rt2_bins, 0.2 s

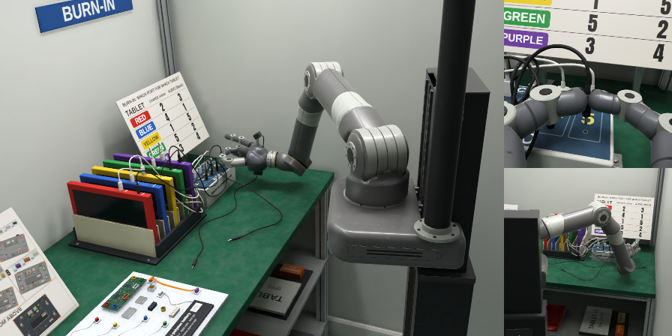R 583 -556 117, 100 -9 4, -9 -100 2, 0, tips 0 -13 158, 30 96 176, 0 10 161, -30 108 170. Base. Camera 108 1139 854, 19 -89 -41, -98 -19 -6

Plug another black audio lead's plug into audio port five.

0 128 128 128 128 128 128 255 128 128 128 128 128 128 128 128 128 128 128 128 128 128 128
